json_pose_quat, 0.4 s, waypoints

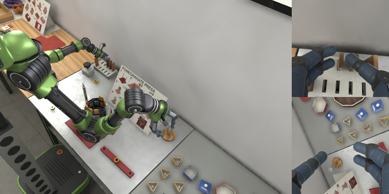R 354 -713 477, 14 -36 -92, -88 38 -28, 42, tips 0 -30 145, 12 29 147, -12 29 146. L 783 144 137, 67 3 -74, -4 -100 -7, 15, tips 0 17 145, 12 -16 147, -12 -16 146. Base. Camera -144 -953 1291, 53 39 -75, 65 -76 6
{"right": {"position": [0.354, -0.713, 0.477], "rotation": [0.036, 0.524, -0.829, 0.193], "gripper": 0.042, "thumb": [0.000, -0.030, 0.145], "index": [0.012, 0.029, 0.147], "middle": [-0.012, 0.029, 0.146]}, "left": {"position": [0.783, 0.144, 0.137], "rotation": [0.027, -0.933, 0.030, -0.358], "gripper": 0.015, "thumb": [0.000, 0.017, 0.145], "index": [0.012, -0.016, 0.147], "middle": [-0.012, -0.016, 0.146]}, "base": [0.000, 0.000, 0.000]}

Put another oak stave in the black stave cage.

{"right": {"thumb": [0.000, -0.031, 0.145]}, "left": {"position": [0.782, 0.144, 0.115], "rotation": [0.027, -0.933, 0.031, -0.358], "thumb": [0.000, 0.016, 0.145], "index": [0.012, -0.015, 0.147]}}
